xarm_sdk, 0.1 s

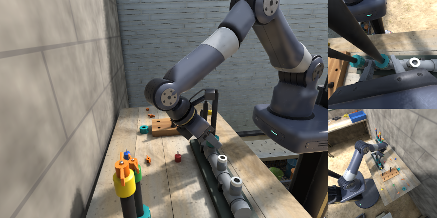R 454 184 98, -65 -18 -74, -27 96 0, 49. Base. Camera 628 636 401, -7 -92 -39, -99 10 -4
arm.set_servo_cartesian([453.9, 184.4, 97.8, 179.8, -42.0, -164.4])
arm.set_gripper_position(377)
base.move(0.0, 0.0, 0.0)

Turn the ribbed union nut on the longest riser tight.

arm.set_servo_cartesian([452.9, 185.5, 97.9, 179.8, -42.1, -139.4])
